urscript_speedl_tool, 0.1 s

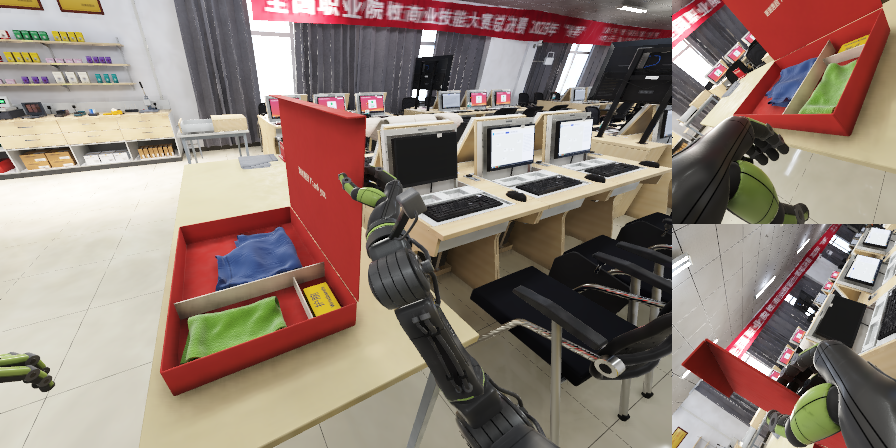R 31 160 462, -67 -22 71, 74 -11 66, 23, tips 15 28 124, 21 66 125, 4 67 125, -13 67 121, -27 69 109. L -437 397 176, 6 97 25, -27 26 -93, 59, tips 15 -10 125, 21 -84 126, 4 -84 125, -12 -85 121, -27 -87 109. Base. Head -9 30. Camera 550, 0 50 87, 100 0 0

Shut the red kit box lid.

speedl(in_tool([0.000, -0.017, 0.004, 0.03, -0.04, -0.17]), a=5) # right
rq_move(192) # right
set_thumb([0.000, 0.000, 0.000]) # right
set_index([0.000, 0.000, 0.000]) # right
set_middle([0.000, 0.000, 0.000]) # right
set_ring([0.000, 0.000, 0.000]) # right
set_little([0.000, 0.000, 0.000]) # right
speedl(in_tool([0.000, 0.000, 0.000, 0.00, 0.00, 0.00]), a=5) # left
rq_move(95) # left
set_thumb([0.000, 0.000, 0.000]) # left
set_index([0.000, 0.000, 0.000]) # left
set_middle([0.000, 0.000, 0.000]) # left
set_ring([0.000, 0.000, 0.000]) # left
set_little([0.000, 0.000, 0.000]) # left
set_base([0.000, 0.000, 0.00])
set_head([0.00, 0.00])
